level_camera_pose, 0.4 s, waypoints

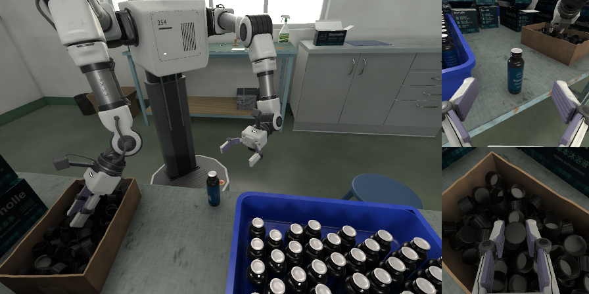R -362 400 309, -56 67 -49, -65 0 76, 29. L 30 375 493, -64 14 -76, -77 0 64, 96. Camera 489, -2 56 83, 100 4 0
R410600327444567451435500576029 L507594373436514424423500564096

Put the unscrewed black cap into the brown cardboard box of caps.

R410600327444567451435500576000 L507594373436514424423501564096
